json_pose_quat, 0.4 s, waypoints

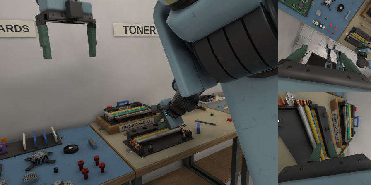R 454 -92 76, 72 -20 -66, 63 -18 75, 24. L 426 284 387, 0 0 -100, 0 -100 0, 110. Base. Camera -39 533 384, 68 -70 -21, -73 -69 -5
{"right": {"position": [0.454, -0.092, 0.076], "rotation": [0.328, 0.728, 0.549, 0.250], "gripper": 0.024}, "left": {"position": [0.426, 0.284, 0.387], "rotation": [0.001, 1.000, 0.000, 0.001], "gripper": 0.110}, "base": [0.000, 0.000, 0.000]}

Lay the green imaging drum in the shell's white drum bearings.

{"right": {"position": [0.507, -0.248, 0.091], "rotation": [0.251, 0.757, 0.572, 0.191]}, "left": {"position": [0.426, 0.284, 0.386], "rotation": [0.000, 1.000, 0.000, 0.001]}}
